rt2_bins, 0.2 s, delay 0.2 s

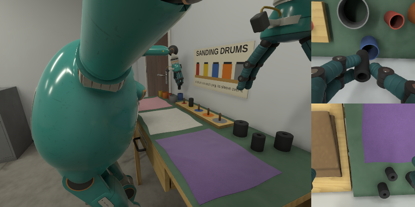R 349 -451 1096, 0 0 -100, 0 100 0, 126, tips 0 -75 146, 12 74 147, -12 74 147. L 541 322 992, 19 0 -98, 3 100 0, 12, tips 0 16 145, 12 -11 146, -12 -15 147. Base. Camera 28 -640 1160, 31 91 -28, 94 -33 -5

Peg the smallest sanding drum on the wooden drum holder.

0 128 128 128 128 128 128 0 128 128 128 128 128 128 128 128 128 121 99 128 127 128 125 255 128 128 128 128 128 128 128 128 128 128 128 128
